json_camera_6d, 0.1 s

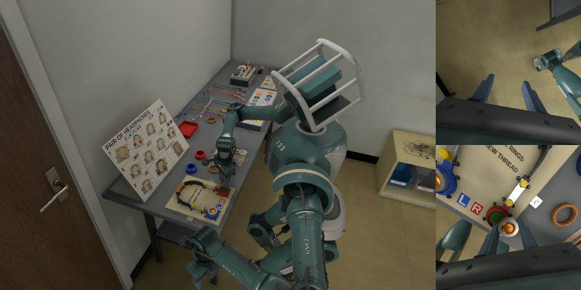R 28 160 1236, 0 78 63, -47 -56 68, 38. L -37 423 887, -1 78 62, 74 -41 53, 57. Base. Camera 950, 0 -78 -62
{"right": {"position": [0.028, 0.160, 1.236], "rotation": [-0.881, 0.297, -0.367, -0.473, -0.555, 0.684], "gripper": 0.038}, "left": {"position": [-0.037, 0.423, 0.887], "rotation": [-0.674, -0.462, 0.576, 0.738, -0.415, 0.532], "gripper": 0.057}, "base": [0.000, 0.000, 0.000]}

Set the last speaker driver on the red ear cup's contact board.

{"right": {"position": [0.026, 0.175, 1.215], "rotation": [-0.881, 0.294, -0.370, -0.473, -0.552, 0.686], "gripper": 0.033}, "left": {"position": [-0.037, 0.423, 0.887], "rotation": [-0.674, -0.463, 0.576, 0.739, -0.415, 0.531], "gripper": 0.057}, "base": [0.000, 0.000, 0.000]}
